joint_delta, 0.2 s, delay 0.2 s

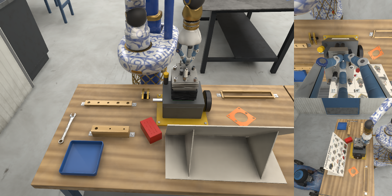R joints -29 12 24 112 -5 57 -17, 308 300 975, -1 1 -100, 31 95 0, 0, tips 0 -8 146, 8 4 146, -7 4 146. Torso joints 488. Base. Camera 1024 341 1450, -68 -22 -70, -26 96 -4

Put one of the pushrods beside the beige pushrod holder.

R506473503465515560488499t500512493i484491490m516491489 B500500500
